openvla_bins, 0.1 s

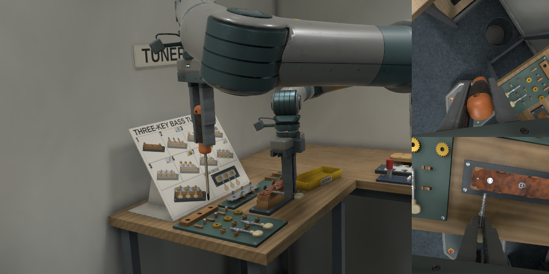R 242 158 1287, 8 98 19, 58 -20 79, 10. L -3 3 930, 7 98 19, -44 -14 89, 33. Base. Camera 475, -6 -98 -19

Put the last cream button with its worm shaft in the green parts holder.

116 136 120 128 128 128 0 128 128 128 128 128 128 46 128 128 128
